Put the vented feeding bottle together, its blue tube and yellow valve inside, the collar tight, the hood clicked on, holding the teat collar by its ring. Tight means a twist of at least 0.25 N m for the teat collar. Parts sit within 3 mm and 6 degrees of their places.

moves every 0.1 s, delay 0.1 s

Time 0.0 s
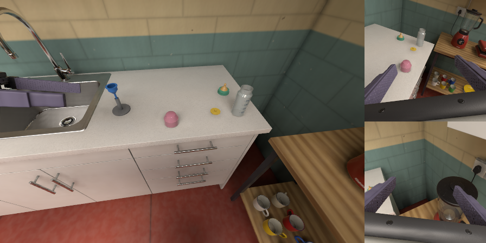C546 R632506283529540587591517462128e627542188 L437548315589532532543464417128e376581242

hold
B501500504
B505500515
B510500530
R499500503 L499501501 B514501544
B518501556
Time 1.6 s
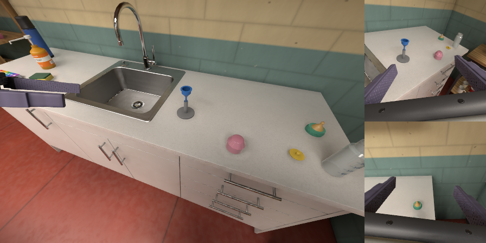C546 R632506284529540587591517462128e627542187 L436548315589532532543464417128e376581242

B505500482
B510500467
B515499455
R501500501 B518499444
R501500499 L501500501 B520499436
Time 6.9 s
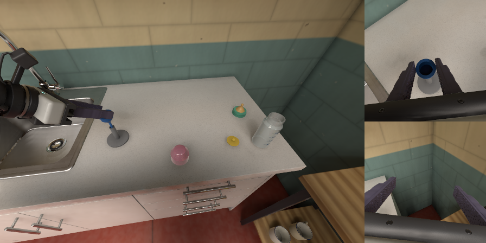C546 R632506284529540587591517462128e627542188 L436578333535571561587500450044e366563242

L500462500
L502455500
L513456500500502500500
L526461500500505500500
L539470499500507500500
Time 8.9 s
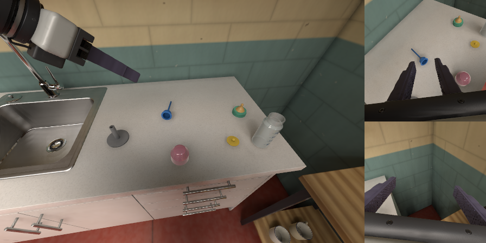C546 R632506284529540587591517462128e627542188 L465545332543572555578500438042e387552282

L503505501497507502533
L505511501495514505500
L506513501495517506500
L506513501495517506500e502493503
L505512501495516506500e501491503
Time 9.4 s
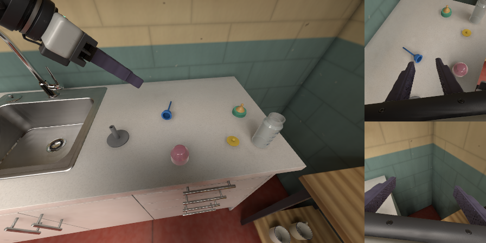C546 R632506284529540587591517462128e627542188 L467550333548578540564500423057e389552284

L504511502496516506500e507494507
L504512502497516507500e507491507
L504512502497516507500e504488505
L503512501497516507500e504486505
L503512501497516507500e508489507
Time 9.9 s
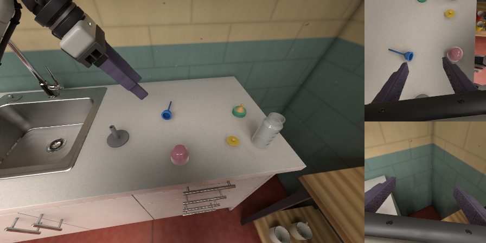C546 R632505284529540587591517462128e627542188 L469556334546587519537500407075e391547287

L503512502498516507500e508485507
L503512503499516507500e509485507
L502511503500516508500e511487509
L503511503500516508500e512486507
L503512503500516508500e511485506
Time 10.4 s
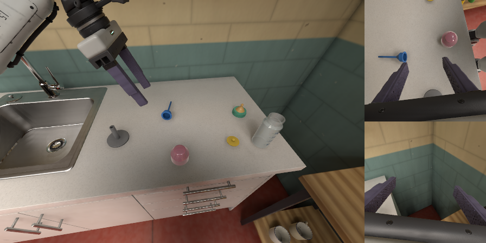C546 R632506284529540587591517462128e627542188 L471563335536593502505500400075e396540291

L502512503500516508500e512487506
L502511503501516507500e511487505
L501511504502516507500e513489506
L501511505503516508500e513491505
L502512505503516508500e514488505
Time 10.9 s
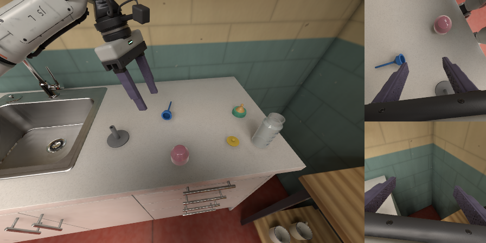C546 R632506283529540587591517462128e627542188 L472570337522597494474500403075e403532295

L502511505503516507500e512491504
L502511505503516506500
L502512505504516507500
L502512505504516507500
L503511506505516506500
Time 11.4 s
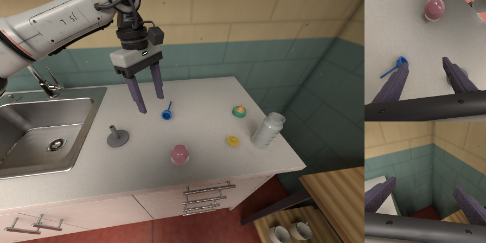C546 R632506284529540587591517462128e627542188 L473576340506600496445500417075e411529298

L502511506505516506500
L502511506506516505500
L503511506506517505500
L503511506506517505500
L504511507506516504500
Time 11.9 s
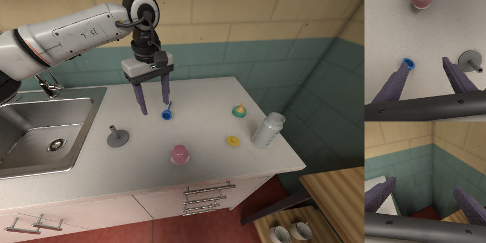C546 R632506284529540587591517462128e627542188 L474582343495600506421500439075e415529299

L503511507507516504500
L503511506507516504500
L503510506507516503500
L504511507507516502500
L504511507507516502500
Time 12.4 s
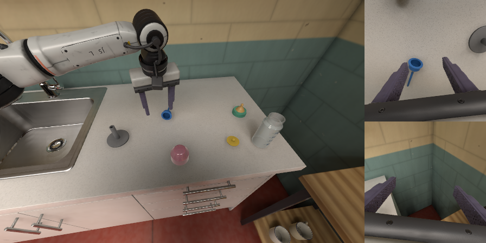C546 R632506284529540587591517462128e627542188 L476588347493597521406500466075e415531300

L505511506507516502500
L505511506508516501500
L504511506508516500500
L504511505508516500500
L504510504507515500500
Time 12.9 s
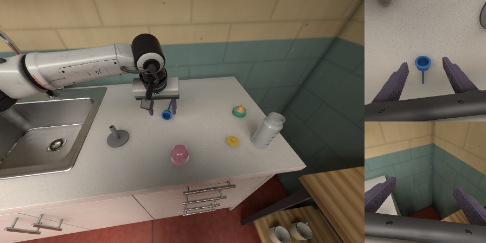C546 R632506284529540587591517462128e627542188 L479595350499593536400500497075e410534298

L503506502504509500500
L501502501501503500500
hold
hold
L500512506
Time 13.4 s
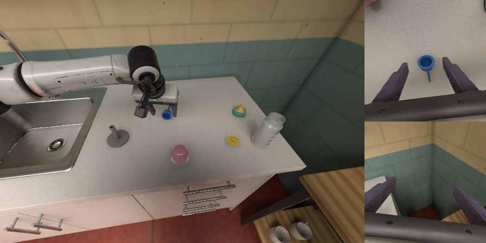C546 R632506284529540587591517462128e627542188 L480597351503591541400500509075e407536297

L501524511
L502527512
L502522510
L500512505
hold
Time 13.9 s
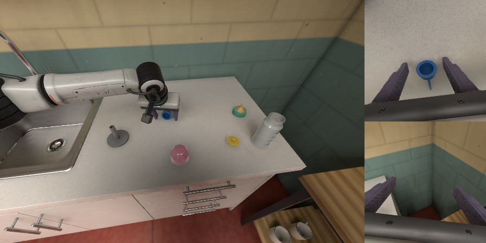C546 R632506284529540587591517462128e627542188 L480608356503591541400500509075e409542298

L500500501
hold
L500500500501500500467
hold
hold
hold
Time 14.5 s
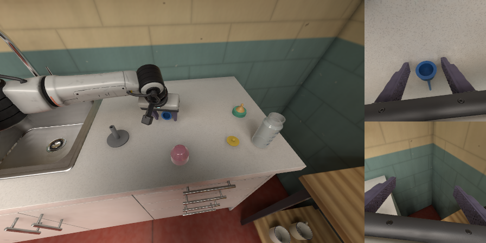C546 R632506284529540587591517462128e627542188 L480608357503591542400500509058e409542298

hold
hold
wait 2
L501489499497497500500
L501477498495494500500
L504471497493490500500
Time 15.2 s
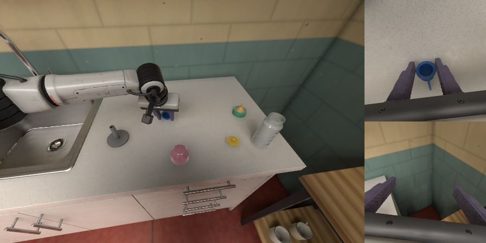C546 R632505284529540587591517462128e627542188 L480607356503592540400500507044e410541298

L507470495490486500500
L511470493489485500500
L514470492489485499500
L516471491490485498500
L518472491490485498500
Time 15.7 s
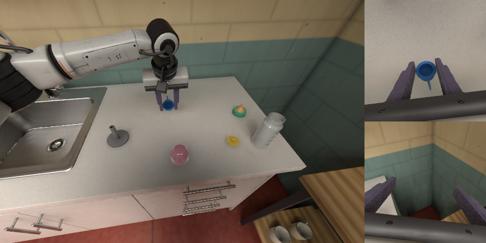C546 R632506284529540587591517462128e627542188 L485590353496597523402500482044e422532302

L520473491490485497500
L522474491490485496500
L523475490490486496500
L524475490491486495500
L525476490492485495500
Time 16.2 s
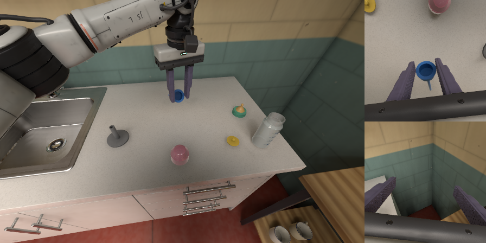C546 R632506284529540587591517462128e627542188 L497575348499600502411500454044e439525302

L526476491492485494500
L527477491491485493500
L527478491492485493500
L528479490493485493500
L529478491493485492500
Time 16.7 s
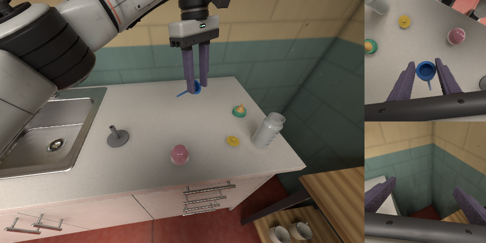C546 R632506284529540587591517462128e627542188 L511562343513598487428500430044e454519300

L530479491493485491500
L531480491494485491500
L531480492495485491500
L531480492495485491500
L532481492496485490500
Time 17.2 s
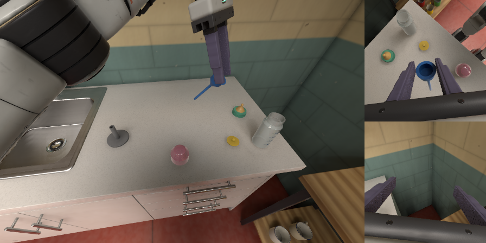C546 R632506284529540587591517462128e627542188 L528550338533593482452500412044e462515296

L532482492496485490500
L532483493496485489500
L533484493497486489500
L534485493498485489500
L534487493498485489500
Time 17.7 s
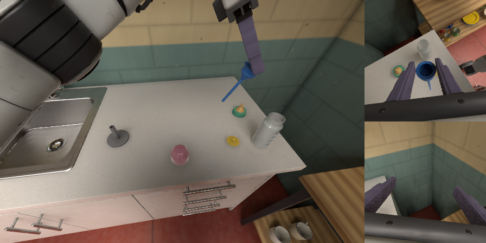C546 R632506284529540587591517462128e627542188 L546540334554583488478500402044e458516298

L534490493499485489500
L534492494500485489500
L534497493500485489500
L533503494501485488500
L528513496502485488500
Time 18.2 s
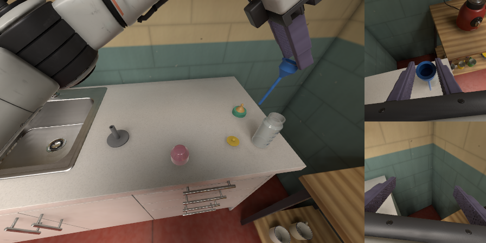C546 R632506284529540587591517462128e627542188 L566535330571570506508500400044e455519299

L521522498502485489500
L511533499501489492500
L504541500501493495500
L501547501500496497500
L500549500
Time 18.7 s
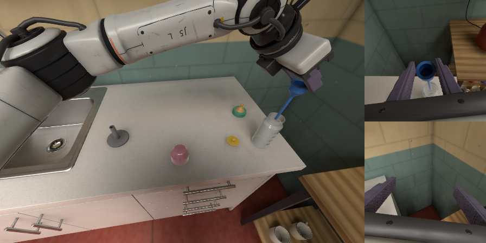C546 R632506284529540587591517462128e627542188 L575549329578557526531501405044e450527302

L500542501
L500531500
L499517500
hold
L500500500
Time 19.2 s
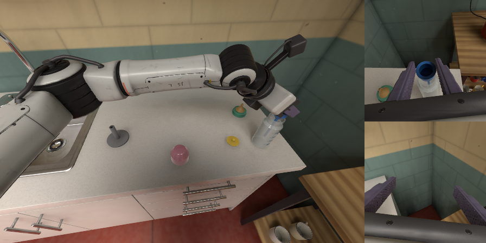C546 R632506284529540587591517462128e627542188 L575569329579556526532500405044e448538303

hold
L500500500
L500504500
L500510501
L500515501
L500516501
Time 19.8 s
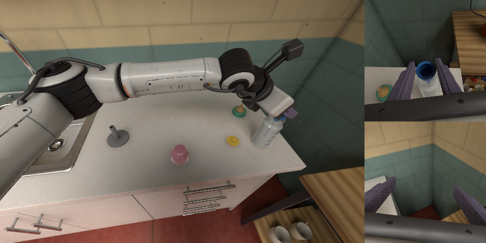C546 R632506284529540587591517462128e627542188 L575571329579556526532500405044e448539303

L500510500
hold
hold
L500500500
L500500500501500500516
hold
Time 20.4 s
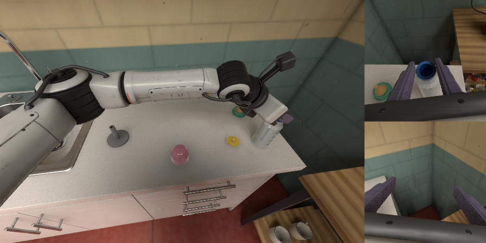C546 R632506284529540587591517462128e627542188 L575576329579556526532500405044e448541303

hold
hold
hold
hold
hold
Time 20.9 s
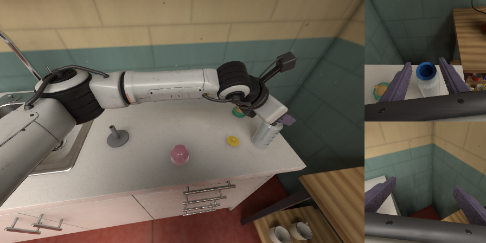C546 R632506284529540587591517462128e627542188 L575576329579556527532500405060e448541303

hold
L499491500
L496482500499498501500
L482483500499495502500
L467490500499492503500
L459504500499490503500
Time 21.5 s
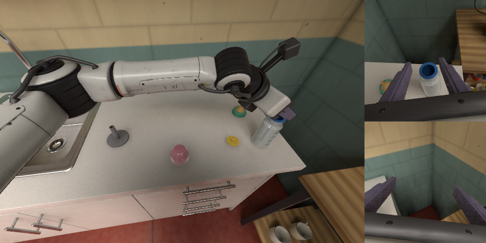C546 R632506284529540587591517462128e626542188 L570570329576558530537500407060e445538304

L459518499498489503500e472500500
L465532500498489504500
L473540501498489504500
L482544500497489503500
L488543501498490503500
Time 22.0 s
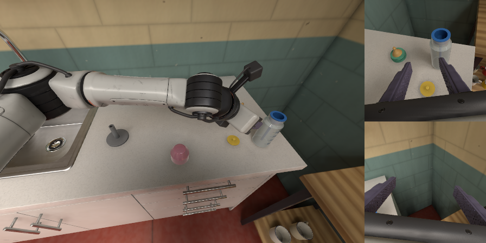C546 R632504284529540587591517462128e627541188 L551583329565563543555500417060e432539304

L493536500498492503500
L497527500498494502500
L499515500499496502500
hold
hold
